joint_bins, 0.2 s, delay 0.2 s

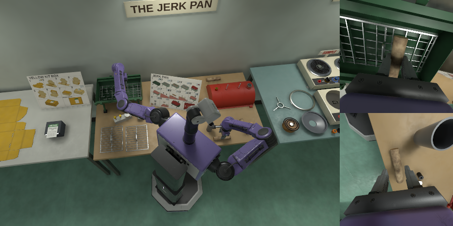R joints 109 15 41 107 -68 -51 134, 414 -74 95, 0 0 -100, 65 76 0, 45. L joints 135 119 66 62 -77 -116 -145, 173 796 182, 0 0 -100, 76 -65 0, 31. Torso joints 794. Base. Camera -324 -212 1591, 35 33 -88, 69 -73 0

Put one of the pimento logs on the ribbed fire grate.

128 128 128 128 128 128 128 123 129 128 121 124 126 137 123 3 128 128 128 128
